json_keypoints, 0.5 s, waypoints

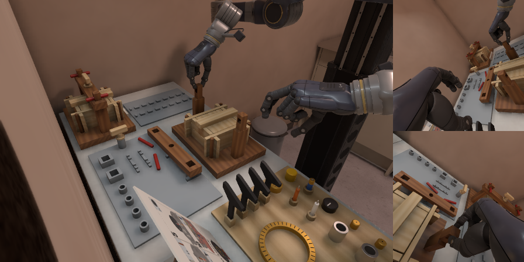R 398 -244 183, 4 1 -100, 100 -3 4, 7, tips 17 30 124, 17 59 126, 7 45 63, -10 43 56, -22 41 51. L 424 133 256, 25 -39 -89, -48 74 -46, 58, tips 15 -10 125, 23 -83 126, 6 -83 126, -10 -40 66, -21 -39 60. Base. Camera 808 403 549, -43 -68 -59, -85 53 0
{"right": {"points": [393.1, -244.9, 302.9, 385.0, -243.7, 182.4, 411.8, -244.6, 183.6], "thumb": [17.4, 30.2, 124.2], "index": [17.3, 59.0, 125.8], "middle": [6.7, 45.0, 63.0], "ring": [-10.0, 43.2, 55.9], "little": [-21.7, 41.5, 50.9]}, "left": {"points": [393.2, 179.7, 362.2, 404.9, 161.9, 237.9, 442.6, 104.3, 274.0], "thumb": [15.2, -10.2, 124.5], "index": [23.3, -82.8, 125.7], "middle": [6.0, -82.9, 125.6], "ring": [-9.7, -39.9, 66.2], "little": [-21.0, -38.7, 59.8]}, "base": [0.0, 0.0, 0.000]}

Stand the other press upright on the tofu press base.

{"right": {"points": [392.2, -245.6, 309.0, 382.0, -244.4, 188.4, 413.9, -245.2, 189.9], "thumb": [17.4, 26.0, 124.5], "index": [17.0, 62.7, 126.2], "middle": [6.7, 45.1, 63.1], "ring": [-10.2, 43.5, 55.7], "little": [-21.2, 41.0, 51.3]}, "left": {"points": [424.3, 98.7, 334.1, 426.2, 91.9, 208.2, 480.8, 43.5, 235.8], "thumb": [15.3, -10.3, 124.5], "index": [23.1, -83.7, 125.7], "middle": [6.0, -83.0, 125.5], "ring": [-9.7, -39.9, 66.1], "little": [-20.8, -38.6, 59.9]}, "base": [0.1, 0.1, 0.000]}
